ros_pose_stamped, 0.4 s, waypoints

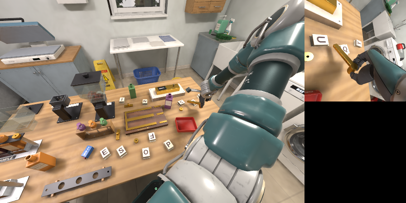R 237 -640 84, -26 0 -97, 44 -89 -12, 14, tips 15 33 124, 24 65 126, 5 58 123, -10 43 56, -22 42 51. Base. Head -41 47. Camera 110 -58 635, 51 -45 -73, -66 -75 0
pose: {position: {x: 0.2366, y: -0.6402, z: 0.0844}, orientation: {x: -0.964, y: -0.232, z: 0.128, w: 0.031}}
gripper: {position: 0.0140}
thumb: {thumb_x: 0.0148, thumb_y: 0.0327, thumb_z: 0.1236}
index: {index_x: 0.0239, index_y: 0.0655, index_z: 0.1263}
middle: {middle_x: 0.0052, middle_y: 0.0579, middle_z: 0.1235}
ring: {ring_x: -0.0100, ring_y: 0.0433, ring_z: 0.0556}
little: {little_x: -0.0218, little_y: 0.0420, little_z: 0.0508}
base: {forward: 0.0000, left: 0.0000, turn_left: 0.000}
head: {pan: -0.720, tilt: 0.820}

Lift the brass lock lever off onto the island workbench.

pose: {position: {x: 0.2284, y: -0.6408, z: 0.0327}, orientation: {x: -0.963, y: -0.235, z: 0.130, w: 0.032}}
gripper: {position: 0.0013}
thumb: {thumb_x: 0.0201, thumb_y: 0.0610, thumb_z: 0.1118}
index: {index_x: 0.0199, index_y: 0.0415, index_z: 0.1163}
middle: {middle_x: 0.0062, middle_y: 0.0519, middle_z: 0.1204}
ring: {ring_x: -0.0101, ring_y: 0.0436, ring_z: 0.0554}
little: {little_x: -0.0211, little_y: 0.0412, little_z: 0.0514}
base: {forward: -0.0002, left: 0.0005, turn_left: 0.000}
